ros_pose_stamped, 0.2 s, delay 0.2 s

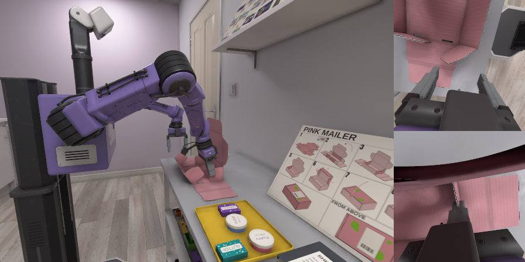R 525 -93 46, 27 0 -96, -1 -100 0, 2. L 441 198 84, 0 -13 -99, -100 4 -1, 84. Base. Camera 212 -817 362, 32 93 -16, 95 -32 0
right_pose: {position: {x: 0.5253, y: -0.0933, z: 0.0464}, orientation: {x: 0.990, y: -0.007, z: 0.138, w: 0.001}}
right_gripper: {position: 0.0020}
left_pose: {position: {x: 0.4410, y: 0.1983, z: 0.0843}, orientation: {x: 0.691, y: -0.719, z: 0.049, w: 0.046}}
left_gripper: {position: 0.0843}
base: {forward: 0.0000, left: 0.0000, turn_left: 0.000}

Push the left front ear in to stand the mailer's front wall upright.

right_pose: {position: {x: 0.5261, y: -0.0934, z: 0.0401}, orientation: {x: 0.992, y: -0.005, z: 0.129, w: 0.002}}
right_gripper: {position: 0.0000}
left_pose: {position: {x: 0.4310, y: 0.1820, z: 0.0312}, orientation: {x: 0.690, y: -0.719, z: 0.061, w: 0.062}}
